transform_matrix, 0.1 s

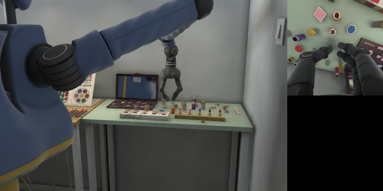R 812 -284 71, 1 2 -100, -55 84 1, 13, tips 0 -19 177, 15 17 178, -15 16 178. Base. Camera -600 -965 459, 83 51 -24, 52 -86 -1
matrix: -0.836 -0.549 0.013 0.812 -0.549 0.836 0.017 -0.284 -0.020 0.008 -1.000 0.071; gripper: 0.013; thumb: 0.000 -0.019 0.177; index: 0.015 0.017 0.178; middle: -0.015 0.016 0.178
base: 0.000 0.000 0.000

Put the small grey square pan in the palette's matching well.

matrix: -0.859 -0.512 0.004 0.814 -0.512 0.859 0.003 -0.301 -0.005 0.000 -1.000 0.072; middle: -0.015 0.017 0.178
